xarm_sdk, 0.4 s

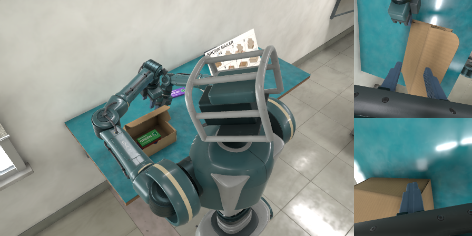R 621 -128 66, -1 46 -89, 0 -89 -46, 0. L 534 -39 275, 25 1 -97, -97 1 -25, 45. Base. Camera -276 452 1128, 54 -44 -71, -63 -78 0
right.set_servo_cartesian([621.3, -127.8, 66.5, -152.3, 0.5, 0.2])
right.set_gripper_position(0)
left.set_servo_cartesian([534.1, -38.9, 274.6, -165.8, 0.8, -90.6])
left.set_gripper_position(347)
base.move(0.0, 0.0, 0.0)

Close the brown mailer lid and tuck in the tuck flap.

right.set_servo_cartesian([621.3, -127.6, 66.3, -152.3, 0.4, 0.3])
left.set_servo_cartesian([491.1, -45.8, 223.0, -163.0, 0.5, -90.7])
base.move(0.0, 0.1, 0.0)
